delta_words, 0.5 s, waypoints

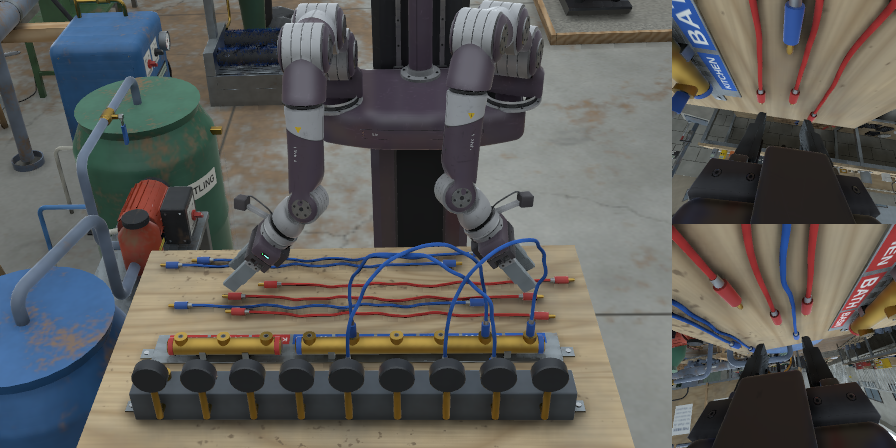R -251 1017 1316, -69 73 4, -8 -2 -100, 50. L 301 1014 1273, 60 80 -9, 13 1 99, 50. Base. Camera 1084, -3 57 82, 100 5 0

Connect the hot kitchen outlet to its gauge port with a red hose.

R left 2 down 1 away 4 tipaway 1 ccw 1 tipleft 2 L right 1 down 2 away 3 cw 1 tipright 1 B500500500
